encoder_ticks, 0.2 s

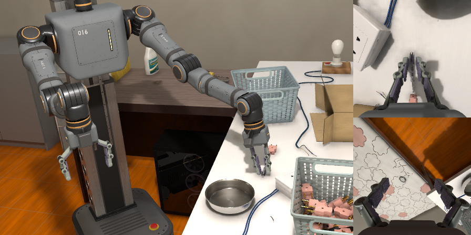R joints 56 0 59 0 -116 0, 641 -217 191, 0 0 -100, 0 100 0, 106. L joints 54 11 31 5 -73 122, 690 340 23, 21 6 -98, -74 -64 -20, 19. Torso joints 675. Camera 1676 -406 806, -82 38 -42, 45 89 -9
2691,2048,2723,2048,732,2048,106,2663,2170,2404,2101,1216,3431,19,675

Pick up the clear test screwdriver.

2692,2048,2719,2047,733,2048,106,2666,2172,2394,2107,1226,3429,9,674
